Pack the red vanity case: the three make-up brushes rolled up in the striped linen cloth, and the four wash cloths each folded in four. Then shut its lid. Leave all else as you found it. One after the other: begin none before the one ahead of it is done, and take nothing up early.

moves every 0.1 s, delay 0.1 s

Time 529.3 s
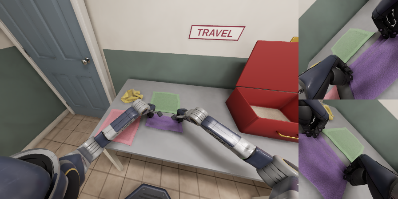C543 R555648350500600504494496600000t516539625i522553626m502549625r488547622l472549610e611603264 L508648361501600503459503409000t515461625i522448626m504446626r487453622l472451609e436624292 E512543

hold
R500497500t503532485i498481492m502495498r499504501l498503501 L499497499501500499500t504466483i498519492m500510495r500498500l500498500
R500495500t500506497i500505500m501513502r498520503l495516503 L499494500t502486493i499503498m500498498r499488501l498490501
R500492499t500472501i500527502m501536502r498538502l497536500 L498491500t501511498i500486500m500488498r499479501l499479501
R500489499t500460500i501537500m500537501r498541499l501541496 L498489499t501520499i501479499m500483499r500477500l500477500
R499488499t500458499i500532498m502535498r501528497l504527496 L498488498t501523500i501478498m500483500l501485500
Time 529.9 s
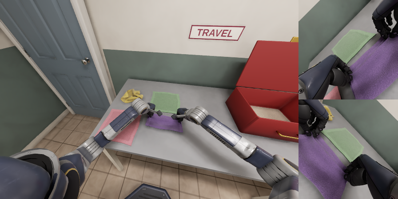C543 R556646350500600504494496600007t515538624i521560627m503561627r486565625l468565613e611602264 L507646361502600503459504409002t514461624i521445626m504443625r487443622l471442610e435624293 E512543

R499488498t500478498i500520497m501517498r502513497l503513496e502492505 L498488498t500515501i500487499m500488501r501491499l501491499e496494506
R499489498500499500500t500493499i500508498r502506499l502504498 L497489498t500505500i500496500m500495500l501495499
R499490498500497500500l501503499 L495490498
R499491499500495500500 L495490498t500499500r500499500
R499491499500494500500 L495490498i500501500
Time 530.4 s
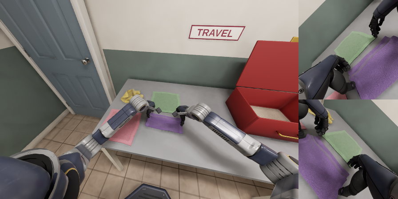C543 R555640350500600503490496599080t515499625i521594625m504594625r487595622l473593608e613598266 L506640361502600504459504409041t515482624i521425625m504426625r487426621l472423609e434621295 E512543

R498491498500494500500 L494491498
R497491498500494500500 L493491497
R497492498500495500500 L492491497
R497492498500495500500 L492491498
R496493498500494500500 L491492497
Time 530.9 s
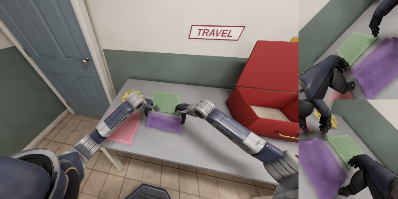C543 R554635350499600503480497598080t515499625i521594625m504594625r487595622l473595607e614596266 L502635360502600504459504409040t515481624i521426625m504426625r487425621l472423609e432620295 E512543

R496494498500495500500 L491492497
R497495497500496500500 L492494498
R497496498500497500500 L495496498
L497497498
hold
